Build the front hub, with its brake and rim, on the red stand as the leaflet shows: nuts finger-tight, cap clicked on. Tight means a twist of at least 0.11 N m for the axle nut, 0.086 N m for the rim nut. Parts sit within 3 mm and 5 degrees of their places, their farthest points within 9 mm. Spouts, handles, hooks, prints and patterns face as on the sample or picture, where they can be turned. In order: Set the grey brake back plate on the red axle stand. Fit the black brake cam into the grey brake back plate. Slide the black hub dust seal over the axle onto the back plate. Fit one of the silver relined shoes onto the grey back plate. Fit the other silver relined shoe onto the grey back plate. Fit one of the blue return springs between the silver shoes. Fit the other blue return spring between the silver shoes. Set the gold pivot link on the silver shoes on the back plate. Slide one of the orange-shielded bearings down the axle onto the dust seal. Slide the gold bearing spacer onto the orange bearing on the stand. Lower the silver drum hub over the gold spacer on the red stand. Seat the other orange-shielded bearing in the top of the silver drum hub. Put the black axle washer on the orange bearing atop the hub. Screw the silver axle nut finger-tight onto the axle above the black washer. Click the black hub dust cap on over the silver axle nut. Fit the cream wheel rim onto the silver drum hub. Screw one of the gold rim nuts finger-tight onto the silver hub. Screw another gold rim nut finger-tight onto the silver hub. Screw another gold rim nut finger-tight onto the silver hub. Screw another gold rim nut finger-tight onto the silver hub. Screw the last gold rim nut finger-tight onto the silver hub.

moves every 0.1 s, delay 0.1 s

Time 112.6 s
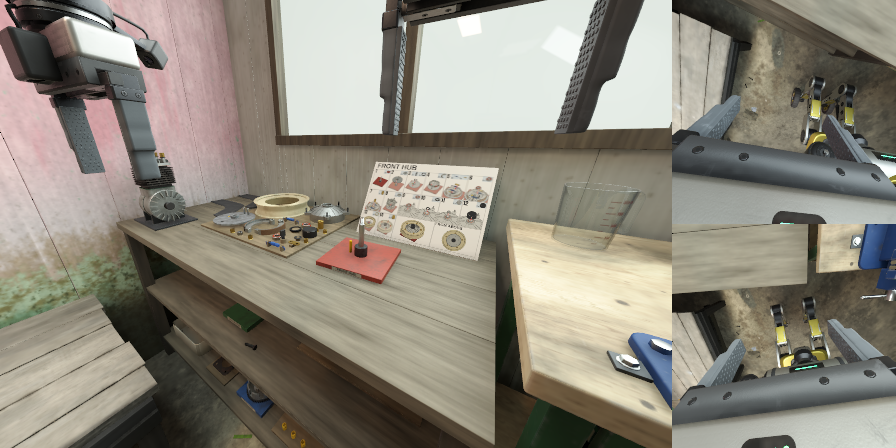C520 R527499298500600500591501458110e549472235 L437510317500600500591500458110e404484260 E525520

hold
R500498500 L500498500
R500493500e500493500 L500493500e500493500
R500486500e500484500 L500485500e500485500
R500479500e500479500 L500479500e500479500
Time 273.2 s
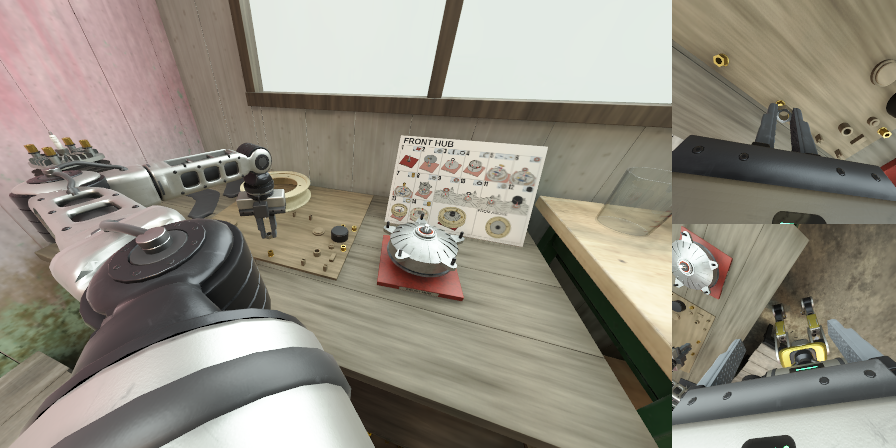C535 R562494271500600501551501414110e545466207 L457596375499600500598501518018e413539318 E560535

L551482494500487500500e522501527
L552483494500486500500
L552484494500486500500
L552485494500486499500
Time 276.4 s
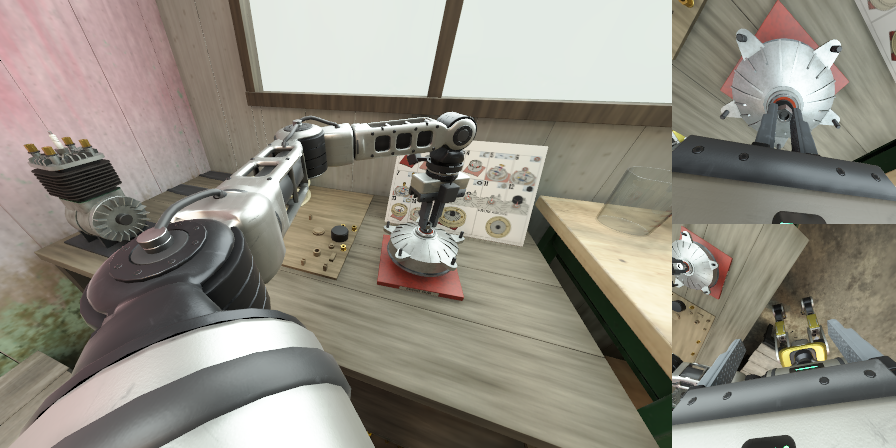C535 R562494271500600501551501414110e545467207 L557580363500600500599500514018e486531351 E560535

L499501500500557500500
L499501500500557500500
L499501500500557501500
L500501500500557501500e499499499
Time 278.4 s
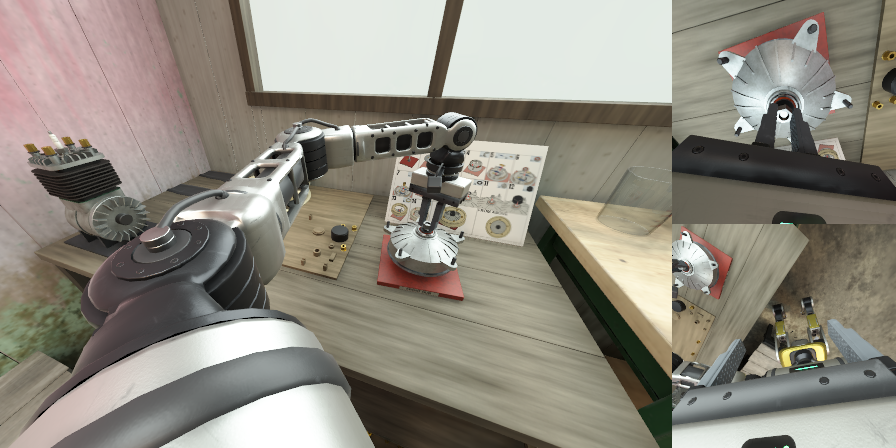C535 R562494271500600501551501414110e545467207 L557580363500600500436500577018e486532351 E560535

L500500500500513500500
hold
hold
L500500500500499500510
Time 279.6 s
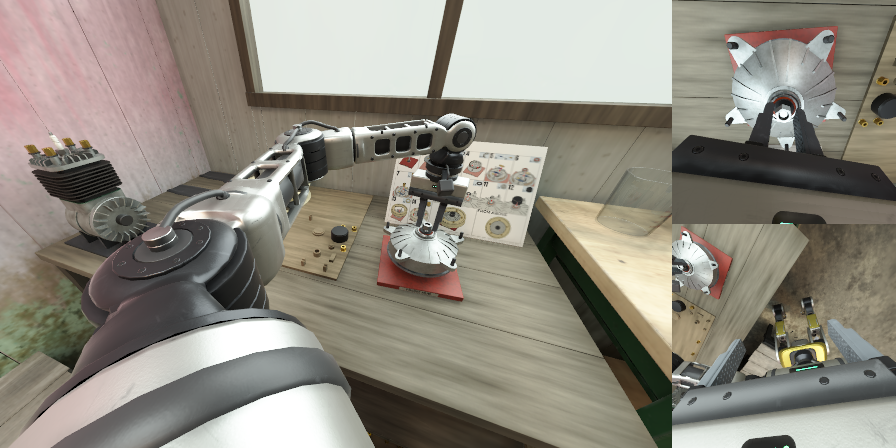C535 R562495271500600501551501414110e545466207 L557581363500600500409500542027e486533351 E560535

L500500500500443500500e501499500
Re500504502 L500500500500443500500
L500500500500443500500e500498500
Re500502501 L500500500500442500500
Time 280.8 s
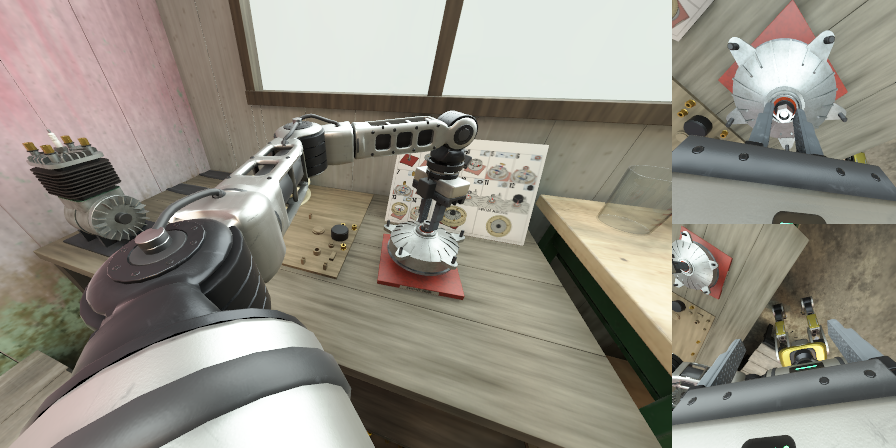C535 R562493271500600500551500414110e545467207 L557580363500600500548501412027e486530351 E560535

L500501500500442499500
L500500500500446500500
L500500500500466500500
hold
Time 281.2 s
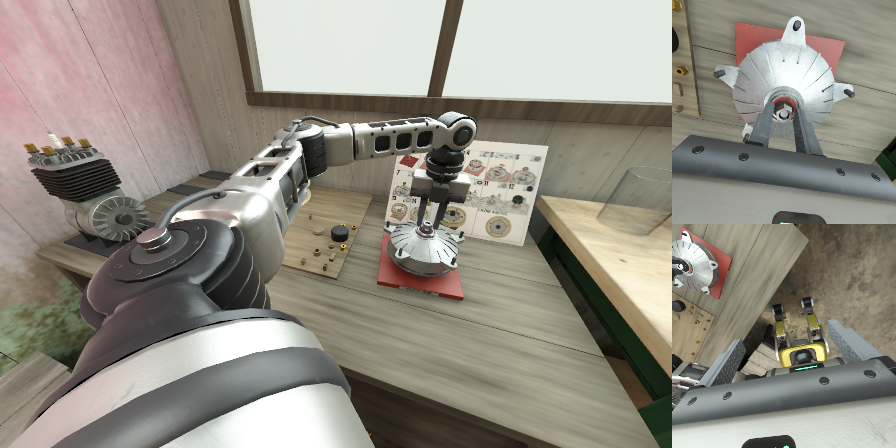C535 R562494271500600500551500414110e545467207 L557580363500600501597500476027e486531351 E560535

L500500500500498500500
L500500500500500500473
hold
hold
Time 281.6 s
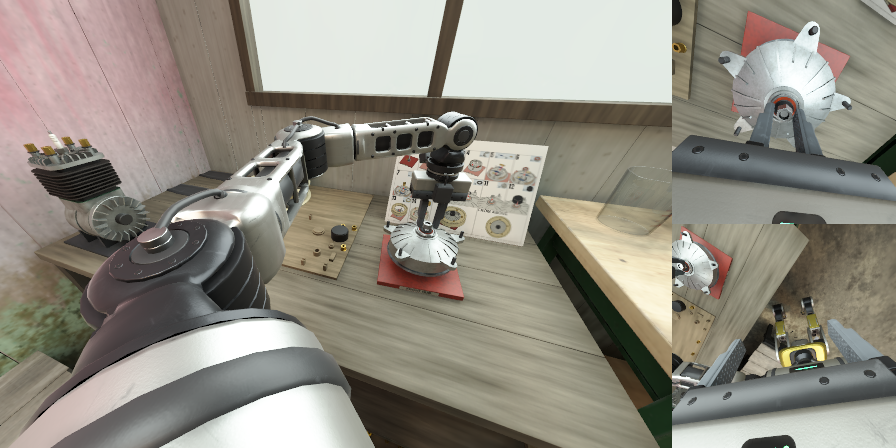C535 R562494271500600501551501414110e545467207 L557580363500600501599500487018e486531351 E560535

hold
L500500500500504500500
L500500500500521500500
L500500500500540500500e500498500
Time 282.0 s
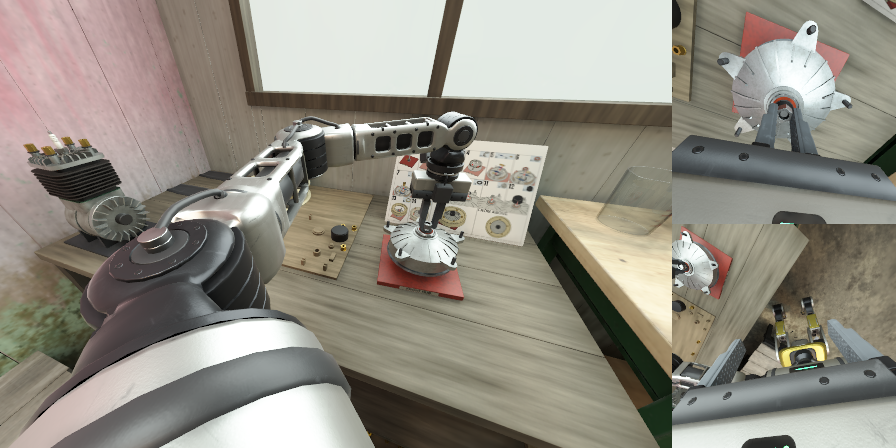C535 R562494271500600501551501414110e545467207 L557580363500600501599500485018e486531351 E560535

L500500500500550500500
L500500500500552500500
L500500500500552501500
L500500500500552501500e501500500
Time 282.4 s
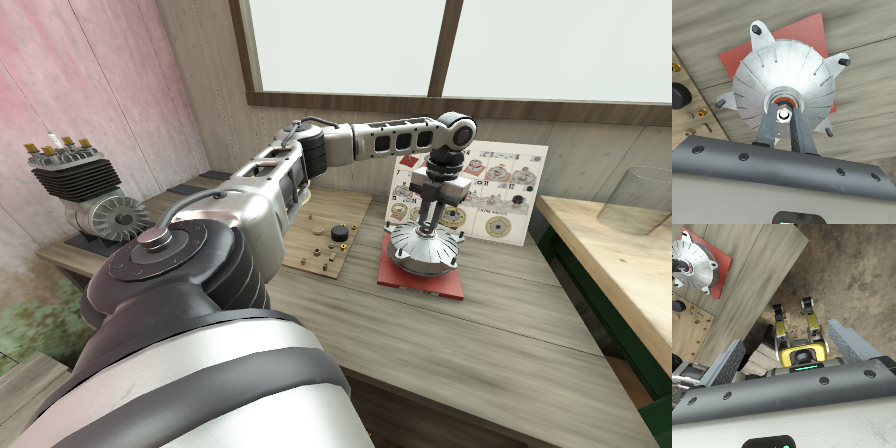C535 R562494271500600501551501414110e545467207 L557580363500600500569500428018e486531351 E560535

Re500500500 L500500500500552500500
L500500500500552500500e501499500
L500500500500552501500
L500500500500552500500
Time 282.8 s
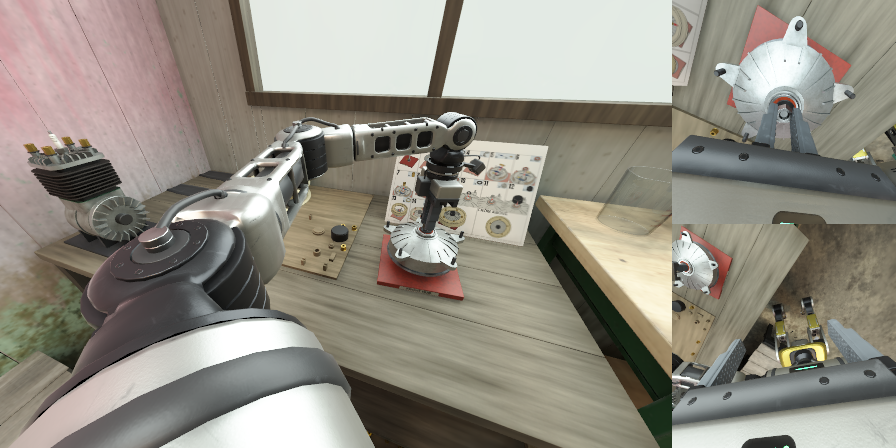C535 R562494271500600501551501414110e545467207 L557580363500600500491500400018e486532351 E560535

L500500500500552500500
L500500500501552500500e500498500
L500500500501552500500
L500500500501552500500
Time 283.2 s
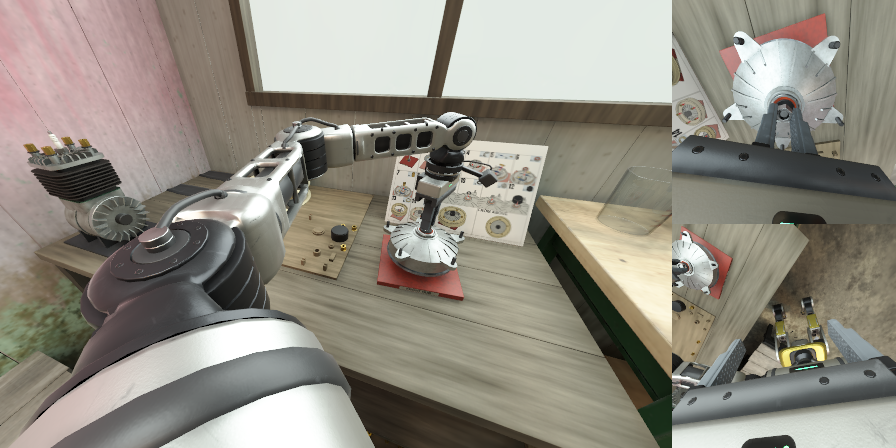C535 R562494271500600501551501414110e545466207 L557580363500600500424500434018e486532351 E560535

L500500500501552500500
L500500500501552500500e500498500
L500500500501552500500
L500500500500552500500
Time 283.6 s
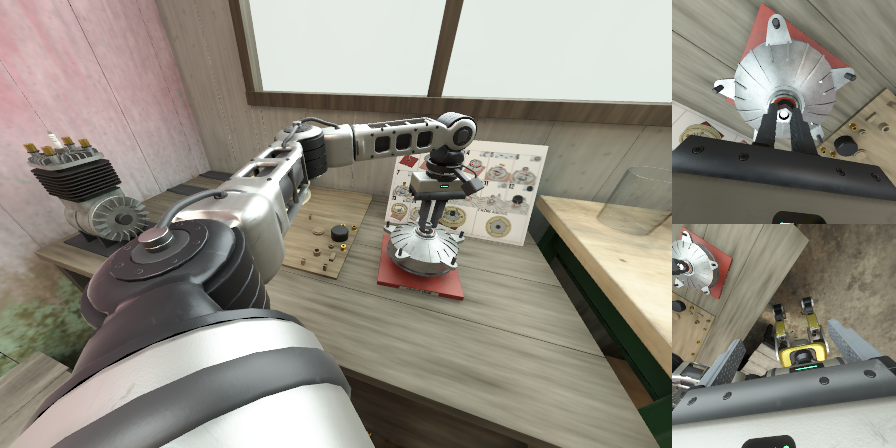C535 R562494271500600501551501414110e545467207 L557580363500600500400500495018e486532351 E560535

L500500500500552500500
L500500500500552500500
L499500500500552500500e499497500
L499500500501549500500
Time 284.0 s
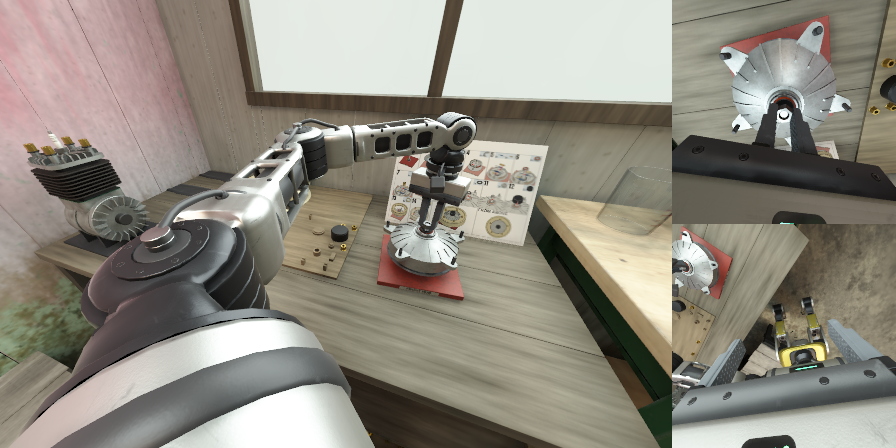C535 R562494271500600501551501414110e545467207 L557580363500600500431500572018e486532351 E560535

L500500500501531500500
L500500500500512501500
hold
hold
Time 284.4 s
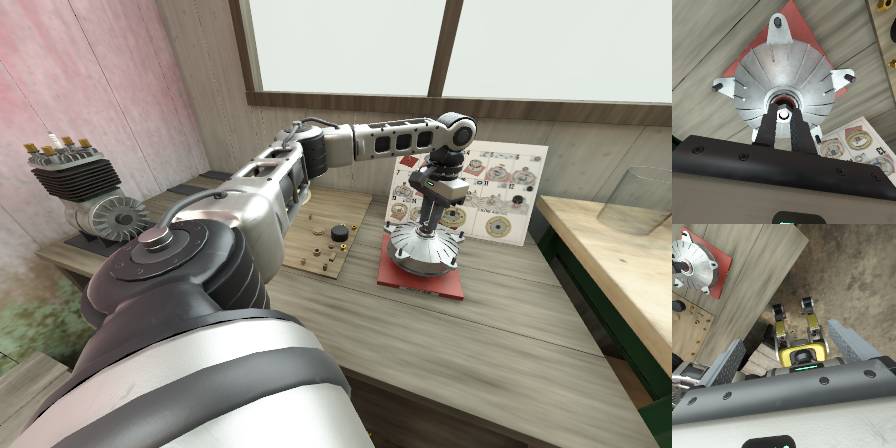C535 R562494271500600501551501414110e545467207 L557580363500600500462500593018e486532351 E560535

L499500500500499500510
L499500500500500500509
hold
hold
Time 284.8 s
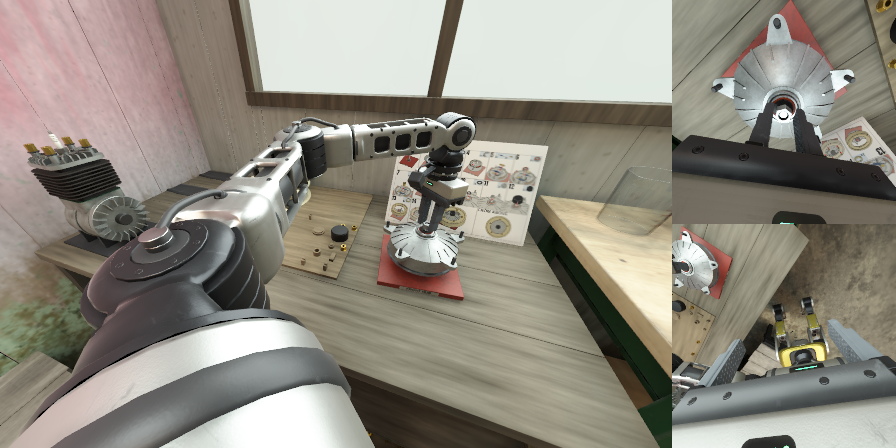C535 R562494271500600501551501414110e545467207 L557580363500600500462500593027e486532351 E560535

L501500500500496500500
L500500500500476500500
L500500500500455500500
L500500500500445500500
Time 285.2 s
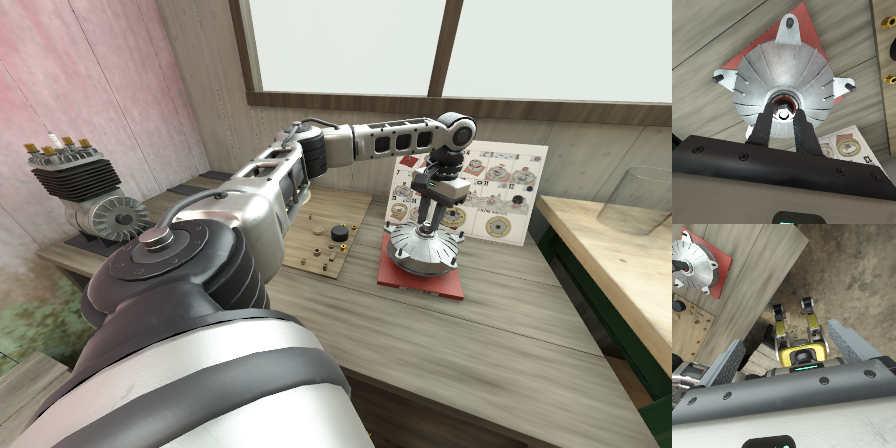C535 R562494271500600501551501414110e545467207 L557580363500600500442500582027e486532351 E560535

L500500500500443500500e501499500
L500500500500443500500
L500500500500443500500
L500501500500443500500e501499500
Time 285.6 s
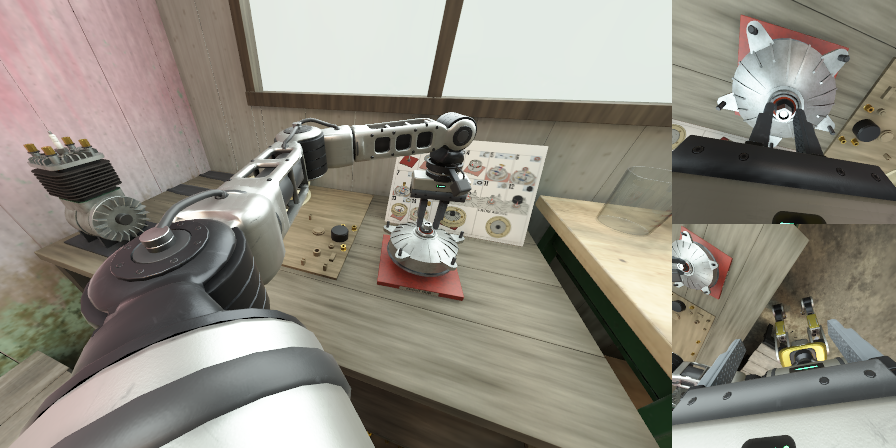C535 R562494271500600501551501414110e545467207 L557580363500600500401500512027e486532351 E560535

L500500500500443500500
L500499500500443500500
L500500500500443500500e501499500
L500500500500442500500
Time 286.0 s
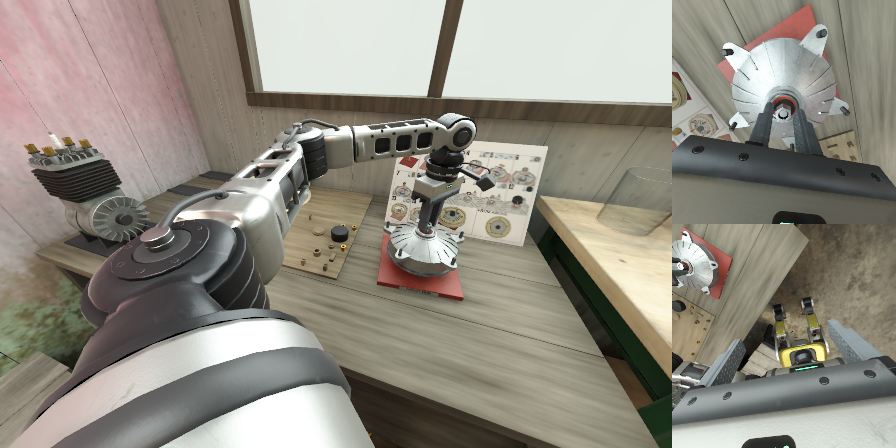C535 R562494271500600501551501414110e545467207 L557581363500600500424500435027e486532351 E560535

L500500500500442499500
L500501500500443500500e500499500
Re500502501 L500500500500443500500
L500499500500443500500e501498500
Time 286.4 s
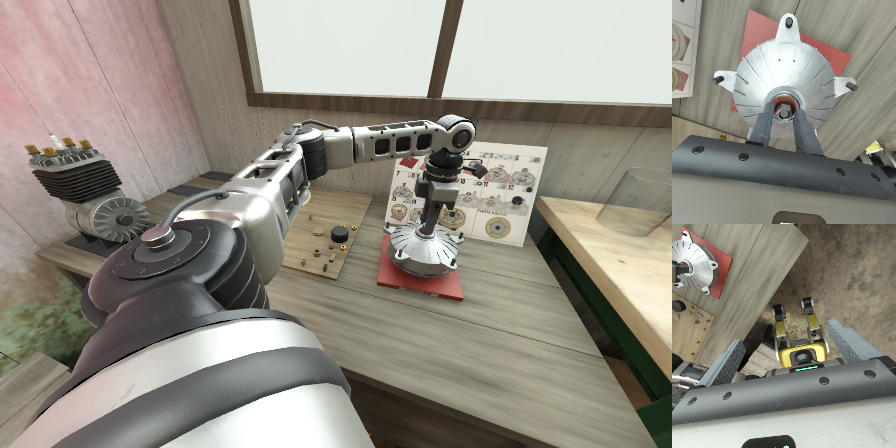C535 R562495271500600501551501414110e545467206 L557582363500600500498500400027e486533351 E560534

Re500503501 L500500500500443500500
L500499500500443499500e499497500
L500501500500443499500
L500499500500443500500
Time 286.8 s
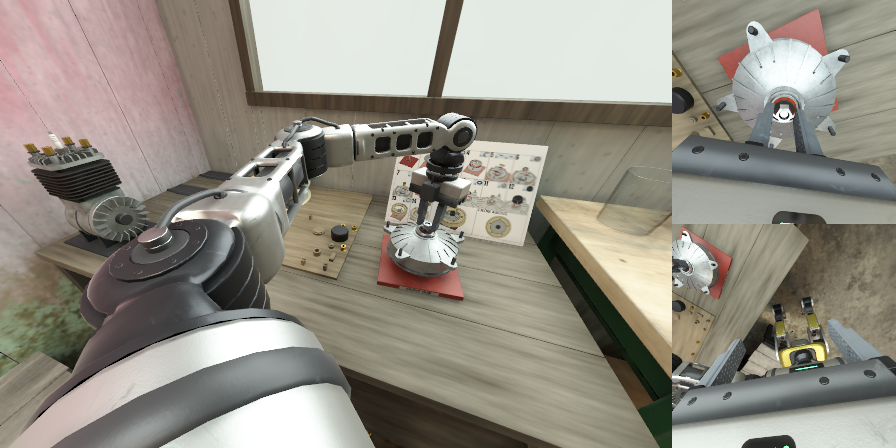C535 R562494271500600500551501414110e545466207 L557580363500600501573500432027e486531351 E560535

L500500500500446500500
L500500500500466500500
L500500500500487500500
hold
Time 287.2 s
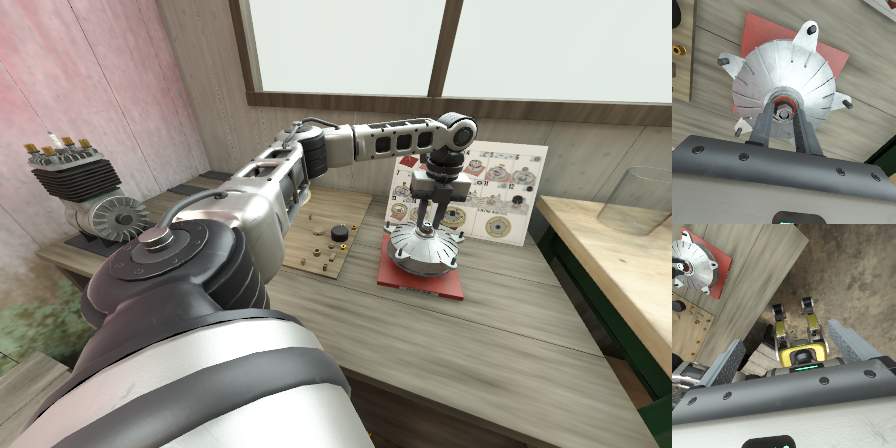C535 R562494271500600501551501414110e545467207 L557580363500600501599500486027e486532351 E560535

L500500500500500500473
hold
hold
hold
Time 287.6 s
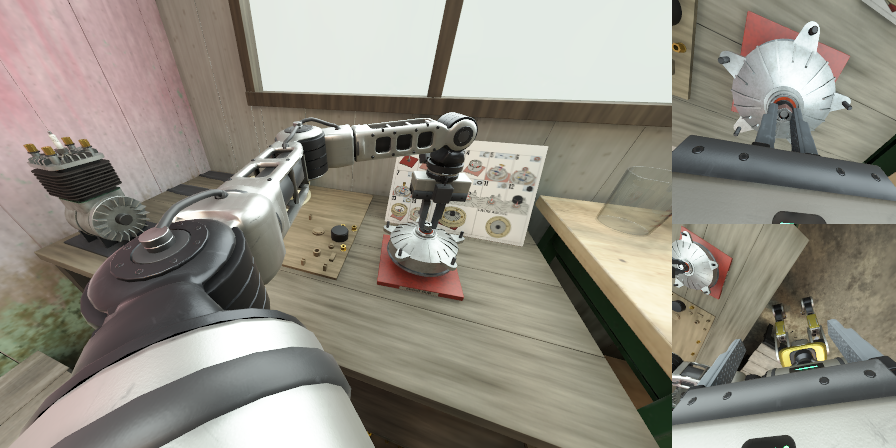C535 R562494271500600501551501414110e545467207 L557580363500600501599500487018e486532351 E560535

L500501500500504500500
L500501500500521500500e500498500
L500501500500540500500
L500501500500550500500
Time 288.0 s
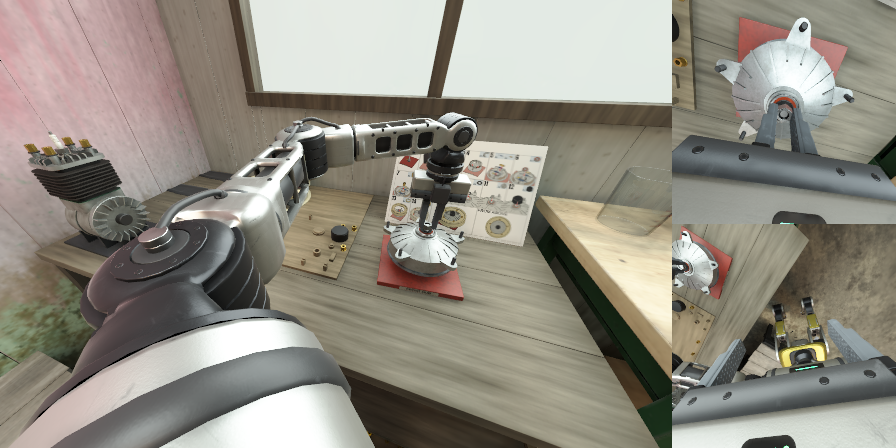C535 R562494271500600501551501414110e545467207 L557581363500600501594500467018e486532351 E560535

L500501500500552500500
L500501500500552500500e500498500
L500501500500552500500
L500501500500552501500
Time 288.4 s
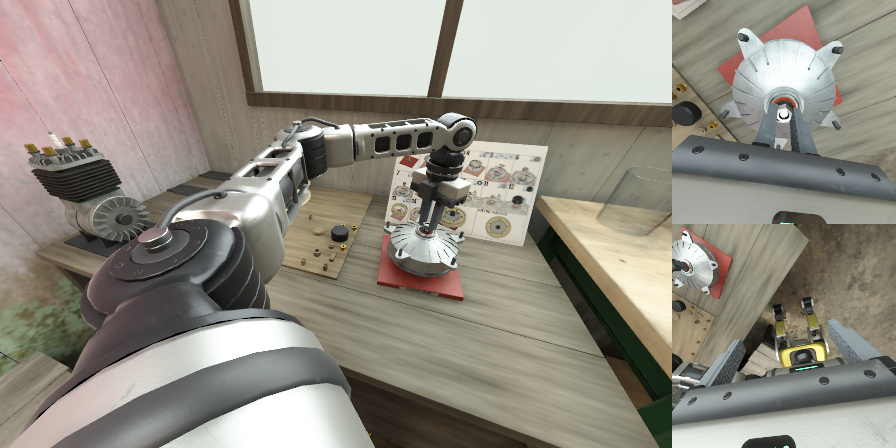C535 R562494271500600501551501414110e545466207 L557580363500600501546500411018e486531351 E560535

L500501500500552501500
L500501500500552500500
L500501500500552500500e500499500
L500501500500552501500
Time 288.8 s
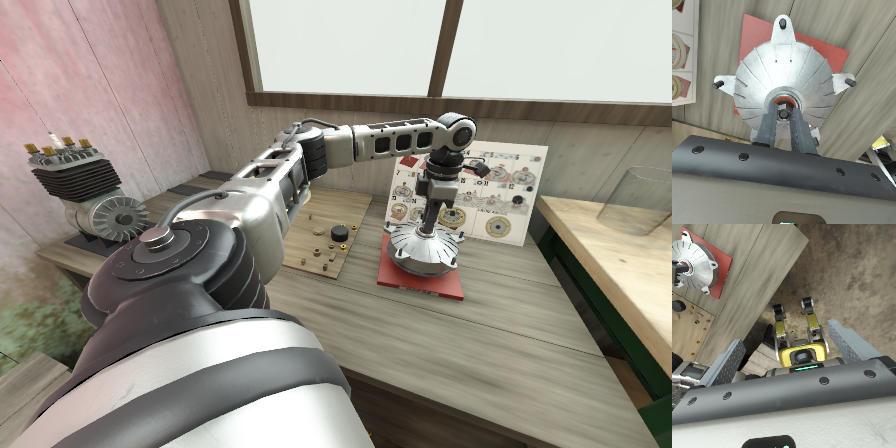C535 R562494271500600501551501414110e545467207 L557580363500600500472500404018e486532351 E560535

L500501500500552501500
L500501500500552500500
L500501500500552500500e500499500
L500501500501552500500
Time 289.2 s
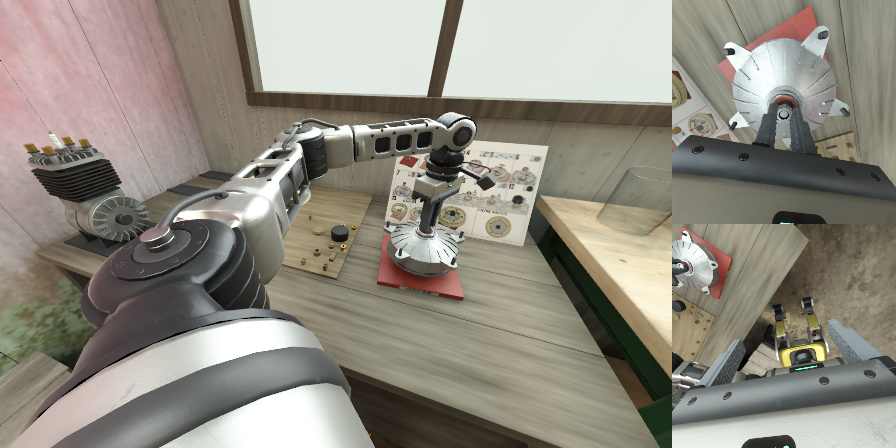C535 R562494271500600501551501414110e545467207 L557580363500600500414500450018e486532351 E560535

L500501500501552500500
L500501500500552501500
L500501500500552501500e501499500
Re500500500 L500501500500553500500
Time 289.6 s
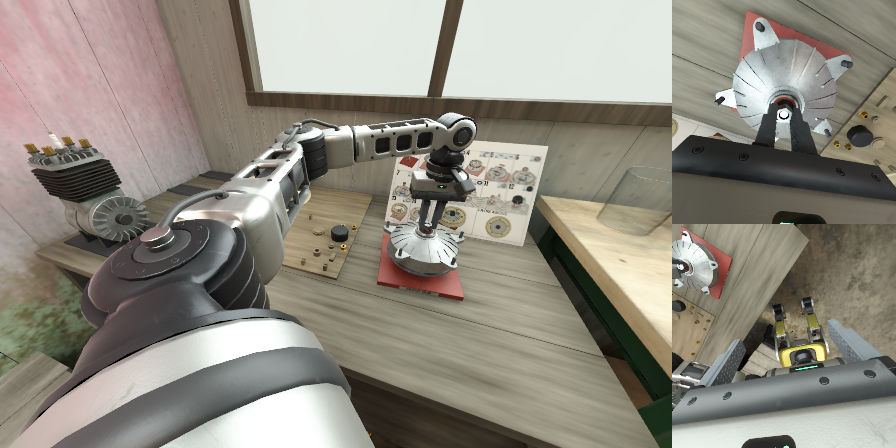C535 R562494271500600501551501414110e545467207 L557581363500600500403500523018e486532351 E560535

L500501500500553500500e500499500
L500501500500552500500
L500501500500548500500
L500501500501531500500
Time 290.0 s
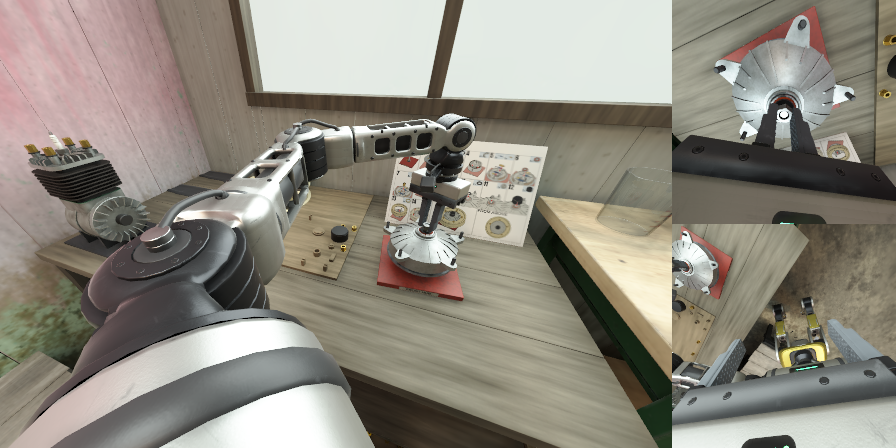C535 R562494271500600501551501414110e545466207 L557581363500600500446500584018e486532351 E560535

hold
L500501500500502500500
hold
hold
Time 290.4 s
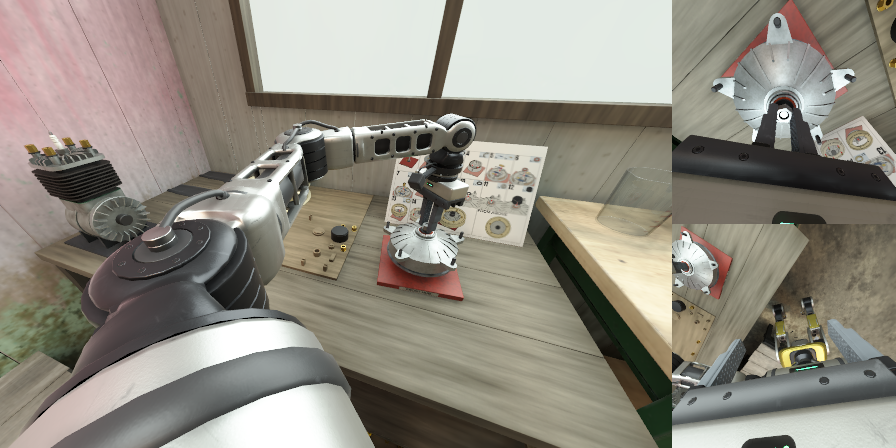C535 R562494271500600501551501414110e545466207 L557581363500600500463500593018e486533351 E560535

L500501500500499500510
L500501500500499500509
L500500500500496500500
L500499500500477500500
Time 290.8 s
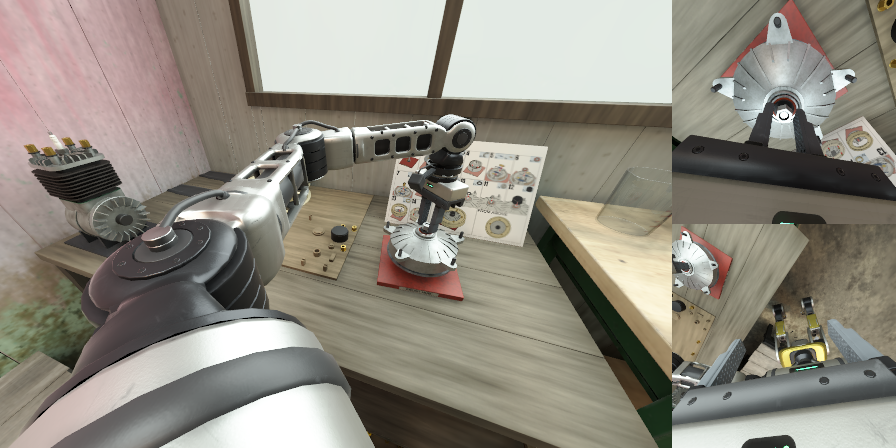C535 R562494271500600501551501414110e545466207 L557581363500600500462500592027e486533351 E560535

L500499500500455500500e501498500
L500500500500445500500
L500500500500443500500
L500500500500443500500e501499500
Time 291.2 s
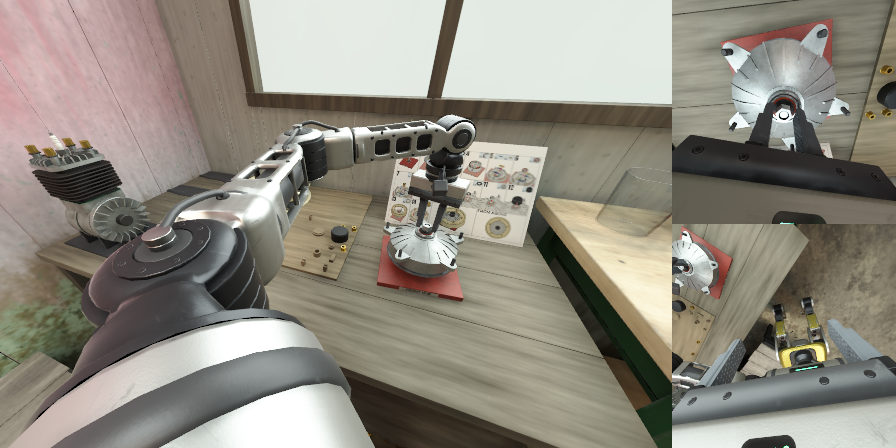C535 R562495271500600501551501414110e545466207 L557581363500600500420500560027e486533351 E560535

Re500503501 L500500500500443500500
L500500500500443500500e498497499
Re500503502 L500500500500442500500
L500499500500442499500
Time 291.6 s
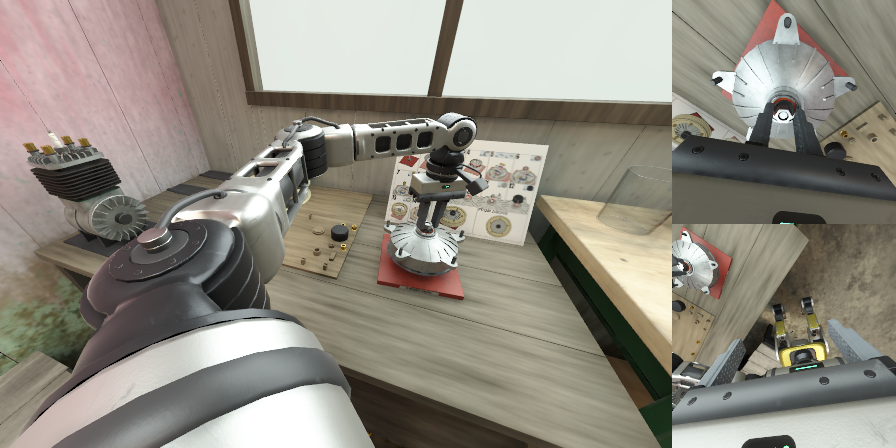C535 R562493271500600501551501414110e545466207 L557580363500600500404500471027e486531351 E560535

L500500500500443499500
L499501500500443500500
L500500500500443500500
L500500500500443500500
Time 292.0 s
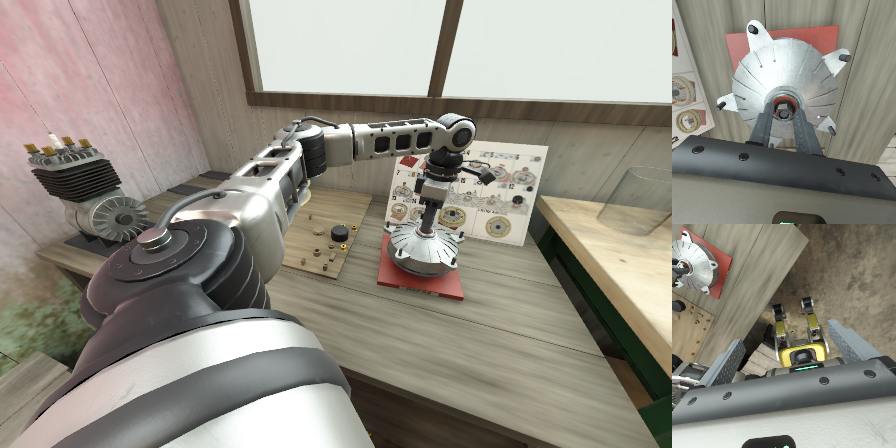C535 R562494271500600500551500414110e545467207 L557581363500600501458501409027e486531351 E560535

L500500500500443500500
L500500500500443500500e501499500
L500500500500443499500
L500500500500442499500
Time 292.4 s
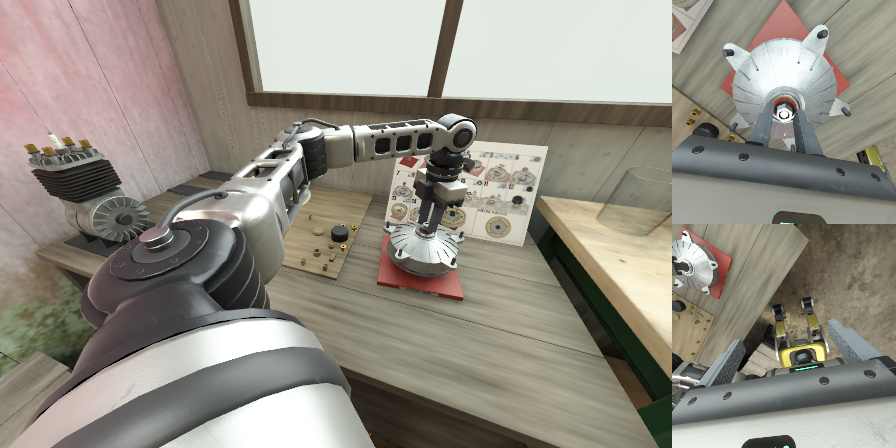C535 R562494271500600501551501414110e545467207 L557581363500600501539501408027e486532351 E560535

L500500500499442500500e499498499
Re500503501 L500500500499443500500
L500499500500447500500
L500499500500466500500
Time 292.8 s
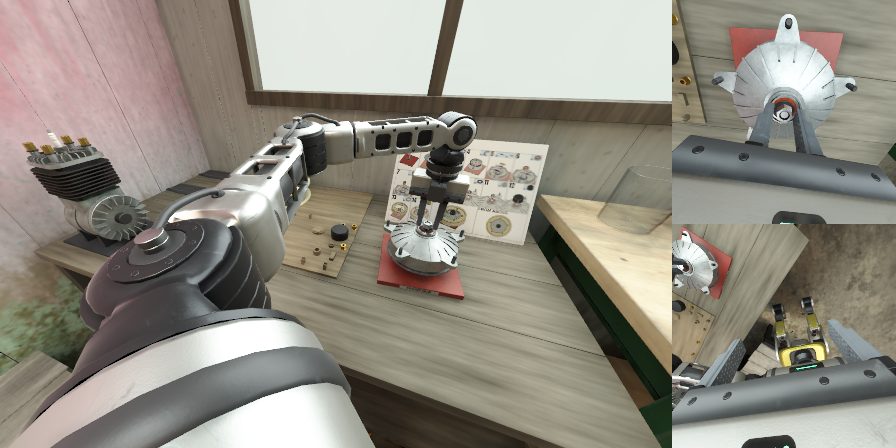C535 R562494271500600500551501414110e545467207 L557580363500600500594500467027e486530351 E560535

L500501500500487500500
hold
L500500500500500500473
L500500500
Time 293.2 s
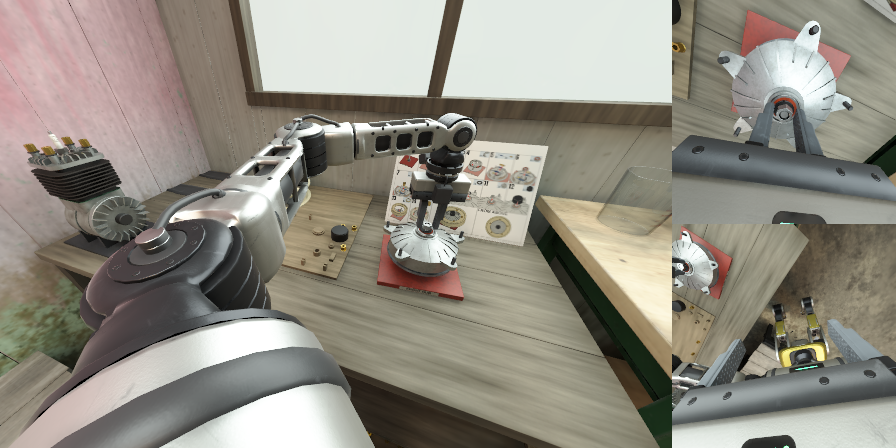C535 R562494271500600501551501414110e545467207 L557581363500600500599500487026e486530351 E560535

hold
hold
L500500500500504500500
L500500500500524500500
L500500500500545500500
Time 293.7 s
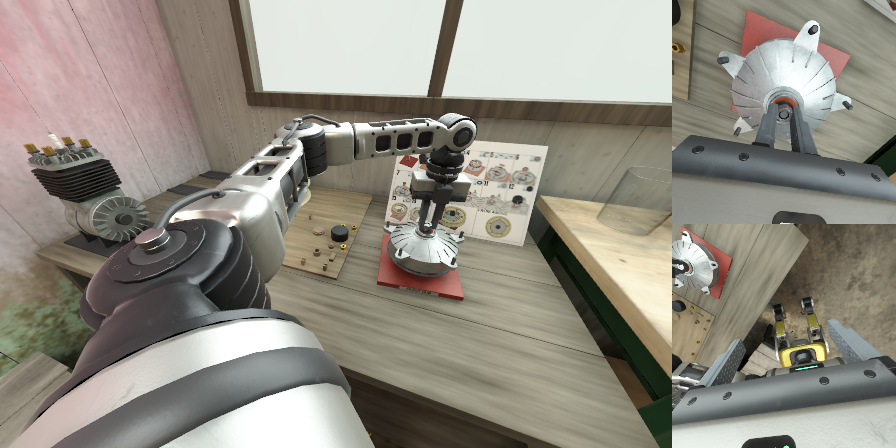C535 R562494271500600501551501414110e545467207 L557581363500600500599500485018e486530351 E560535

L500500500500555500500
L500500500500557500500
L500500500500557500500
L500500500500557500500e500499500
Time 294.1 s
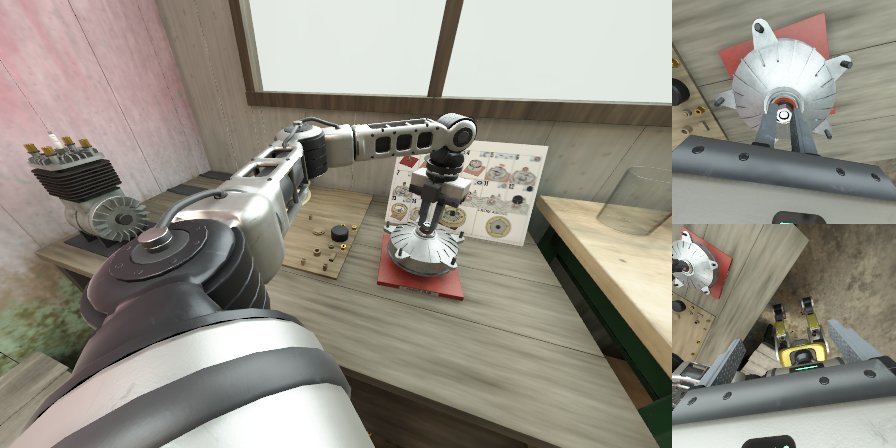C535 R562494271500600501551501414110e545467207 L557581363500600500564500423018e486532351 E560535

L500500500500557500500
L500500500500557500500
L500500500500557500500
L500500500500557500500e501499500
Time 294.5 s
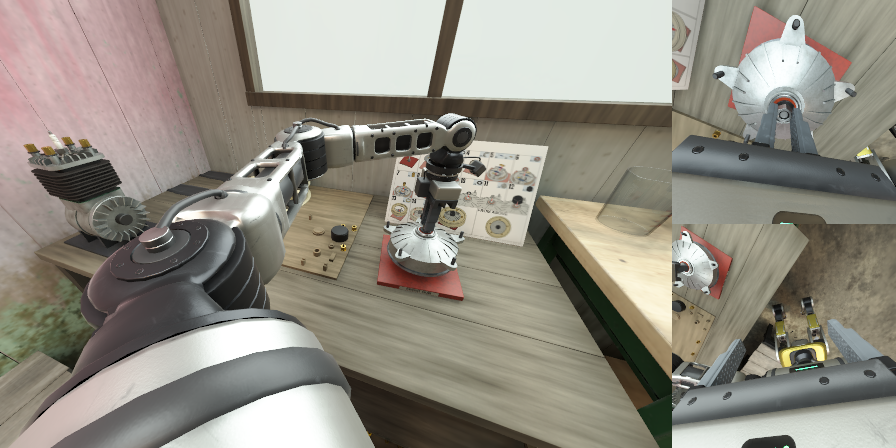C535 R562494271500600501551501414110e545467207 L557581363500600500496500400018e486532351 E560535

L500500500501557500500
L500500500501558500500
L500500500500558500500e501499500
L500500500500557500500
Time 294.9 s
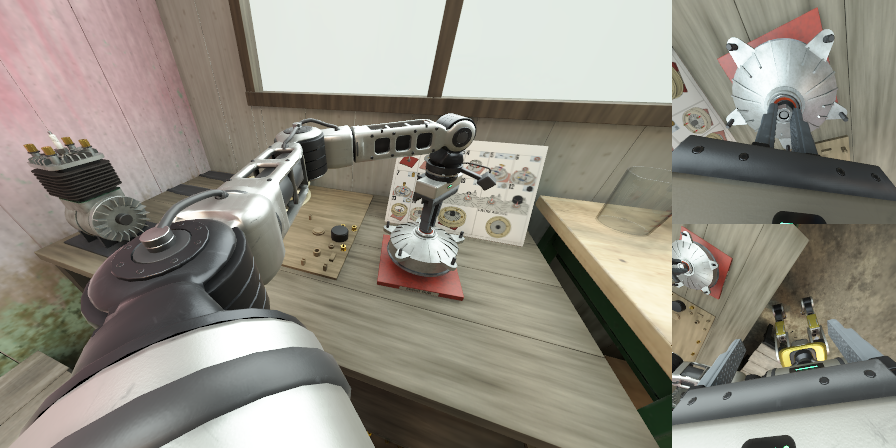C535 R562494271500600501551501414110e545467207 L557581363500600500417500444018e486532351 E560535

L500500500501557500500
L500500500501557500500
L500500500501557500500e500498500
L500500500500558500500
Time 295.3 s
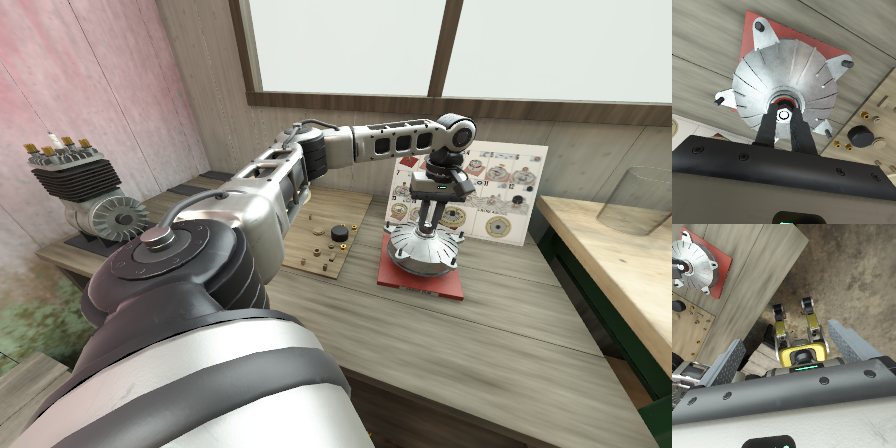C535 R562494271500600501551501414110e545466207 L557581363500600500401500514018e486532351 E560535

L499500500500558500500
L499500500501553500500
L499500500501534500500
hold
